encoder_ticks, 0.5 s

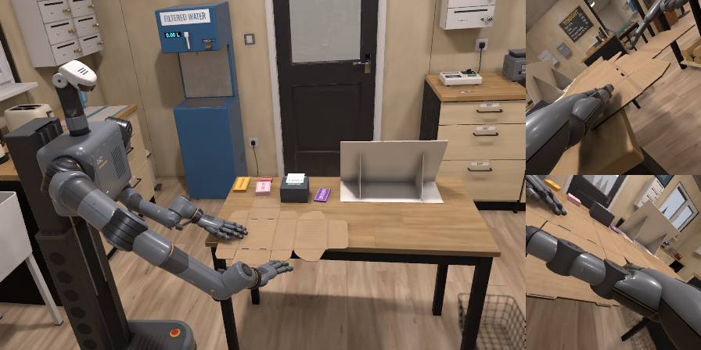R joints 67 48 -116 65 28 25 58, 640 -159 770, 7 21 -97, 55 81 22, 96, tips 124 1 32, 33 143 96, 6 153 101, -22 144 97. L joints -21 12 -37 112 -34 -47 44, 438 102 766, 22 -1 -98, -97 4 -22, 30, tips 58 -104 74, 33 -144 95, 6 -155 98, -22 -145 96. Torso joints 675. Base. Camera 806 -1220 1725, -12 89 -44, 99 9 -8
2811,2593,733,2792,2370,2336,2705,96,124,1,32,33,143,96,6,153,101,-22,144,97,1804,2189,1629,3321,1666,1518,2545,30,58,-104,74,33,-144,95,6,-155,98,-22,-145,96,675,0,0,2048

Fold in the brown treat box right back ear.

2790,2413,702,2580,2402,2365,2761,96,124,0,31,33,143,96,6,153,101,-22,144,98,1814,2187,1632,3298,1685,1515,2540,15,58,-103,74,34,-141,98,6,-148,106,-22,-144,97,674,0,0,2048
